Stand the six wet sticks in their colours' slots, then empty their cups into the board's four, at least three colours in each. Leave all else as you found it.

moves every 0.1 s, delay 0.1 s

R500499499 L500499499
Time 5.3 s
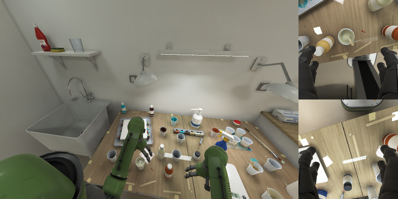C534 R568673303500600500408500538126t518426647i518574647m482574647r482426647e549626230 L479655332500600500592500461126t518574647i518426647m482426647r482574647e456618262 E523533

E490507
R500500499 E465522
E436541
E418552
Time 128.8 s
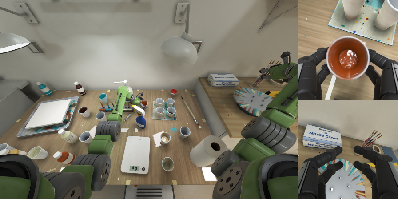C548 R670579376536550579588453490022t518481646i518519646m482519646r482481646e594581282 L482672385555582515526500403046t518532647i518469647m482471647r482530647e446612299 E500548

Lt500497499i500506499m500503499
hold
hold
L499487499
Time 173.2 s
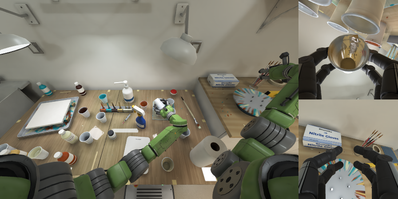C548 R669580377536550579588453490022t518481646i518519646m482519646r482481646e593581282 L513648371464540584422538449049t518533646i518468647m482470646r482530646e477626267 E500548

L490501509480500480500
L490502509478500479500
L490503508478500479500
L491500507479500478500
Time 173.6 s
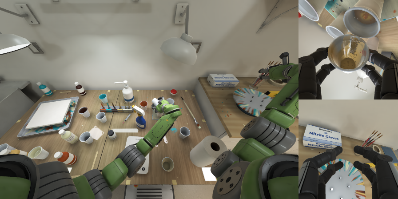C548 R669580377536550579588453490022t518481646i518519646m482519646r482481646e593581282 L510651375481572567434542437049t518533646i518468647m482470646r482530646e473622274 E500548

L492497507479500478500
L492493506479501479500
L493489505479501480500
L495488504481500481500
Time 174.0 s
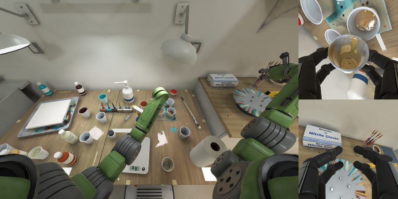C548 R669580376536550579588453490022t518481646i518519646m482519646r482481646e593581282 L507649377507590542447539425049t518533646i518468647m482470646r482530646e468613284 E500548

L496487502483500482500
L499482494484499482500
L502475486484497480500
L505470477485495479500
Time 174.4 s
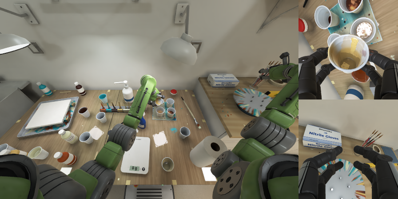C548 R669580376536550579588453490022t518481646i518519646m482519646r482481646e593581281 L508641374532593520459533415049t518533646i518468647m482470646r482530646e463605291 E500548

L507468472487494480500
L507475472490494483500
L507484475491495486500
L506491477491495488500
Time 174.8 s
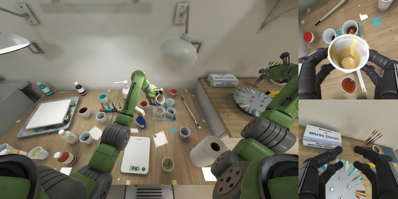C548 R669580376536550579588453490022t518481646i518519646m482519646r482481646e594581282 L511631365552585511473529408049t518533646i518468647m482470646r482530646e458603286 E500548

L506493476492494488500
L506495471492493487500
L506496465491493487500
L506498464491492488500
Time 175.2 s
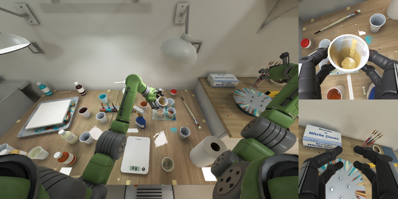C548 R669580376536550579588453490022t518481646i518519646m482519646r482481646e594581282 L514628353565575508487521403049t518533646i518468647m482470646r482530646e454607276 E500548

L505500466492492489500
L504502472494494492500
L503502478495495494500
L503505477495495494500
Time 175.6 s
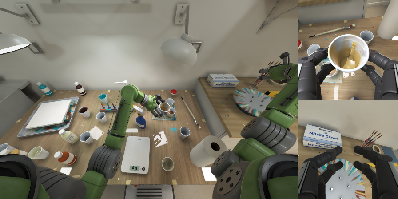C548 R670580377536550579588453490022t518481646i518519646m482519646r482481646e594581282 L517628341574566508500512401049t518533646i518468647m482470646r482530646e451612264 E500548

L503508473496494494500
L502509472496494495500
L502511473497494496500
L502518474497494497500
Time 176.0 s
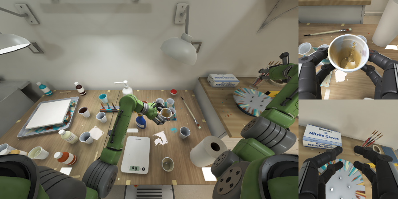C548 R669580377536550579588453490022t518481646i518519646m482519646r482481646e594581282 L519631330578561511510506401049t518533646i518468647m482470646r482530646e448616250 E500548

L502525473497494497500
L502536473498494497500
L501545474499494498500
L501549476499495498500
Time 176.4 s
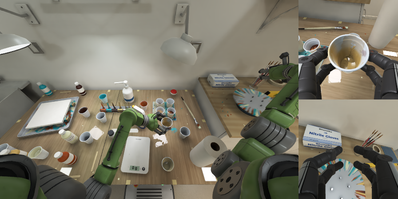C548 R669580377536550579588453490022t518481646i518519646m482519646r482481646e594581282 L520647318579558518521501402049t518533646i518468647m482470646r482530646e443621235 E500548

L500548480499495499500
L500544487
L499539494
L499529498
